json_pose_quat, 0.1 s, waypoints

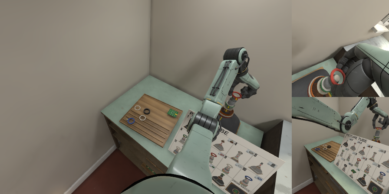R 788 -208 303, 1 -1 -100, 25 -97 1, 45, tips 19 23 148, 30 86 149, 8 87 150, -14 52 68. Base. Camera 102 34 819, 62 30 -72, 43 -90 0
{"arm": {"position": [0.788, -0.208, 0.303], "rotation": [0.003, 0.992, 0.124, 0.005], "gripper": 0.045, "thumb": [0.019, 0.023, 0.148], "index": [0.030, 0.086, 0.149], "middle": [0.008, 0.087, 0.150], "ring": [-0.014, 0.052, 0.068]}, "base": [0.000, 0.000, 0.000]}

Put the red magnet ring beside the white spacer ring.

{"arm": {"position": [0.788, -0.207, 0.272], "rotation": [0.006, 0.994, 0.111, -0.003], "gripper": 0.030, "thumb": [0.020, 0.035, 0.147], "index": [0.030, 0.081, 0.148], "middle": [0.008, 0.081, 0.148]}}
